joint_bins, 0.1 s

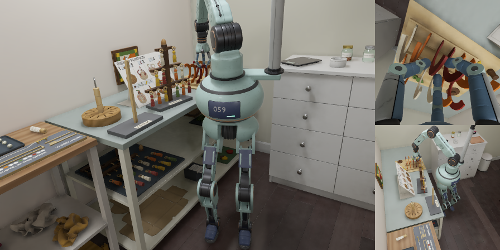R joints 154 47 99 2 36 -48, -521 -228 909, -9 0 -100, -30 -95 3, 30, tips 0 -23 147, 20 11 147, -20 12 147. Torso joints 288. Base. Camera 1241 202 1283, -87 -28 -40, -28 96 -7

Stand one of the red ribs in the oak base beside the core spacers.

128 128 128 128 128 128 42 128 132 128 124 126 128 131 126 128 128 128 128 128
